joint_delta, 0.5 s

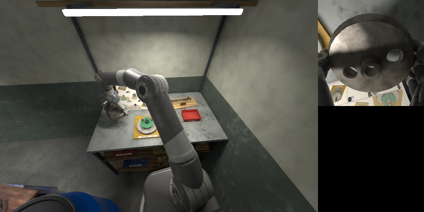R joints -11 46 30 68 -47 85 -38, 652 315 140, -1 -1 -100, 59 81 -1, 145, tips 0 -85 177, 30 78 179, 0 83 179, -30 77 179. Torso joints 629. Camera 20 138 751, 69 -18 -71, -25 -97 0

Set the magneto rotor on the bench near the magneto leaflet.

R485565487510507403555485t500538505i500478503m500477504r500478502
